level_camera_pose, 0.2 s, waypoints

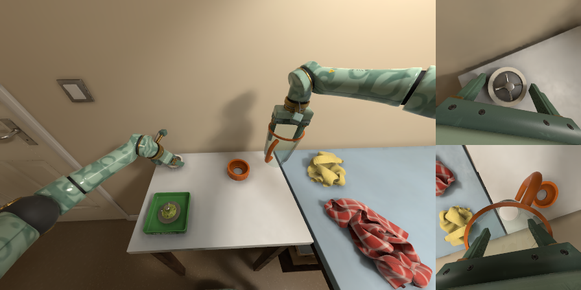R 243 345 421, 0 100 0, -99 0 11, 80. L -211 522 472, 29 85 44, 82 1 -57, 92. Base. Camera 550, 0 67 74, 100 0 0
R561586355500600500401500511080 L447631368529585544582501443092 B500500500

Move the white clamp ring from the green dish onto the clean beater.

R561586355500600500401500511110 L447630368530585544582501443092
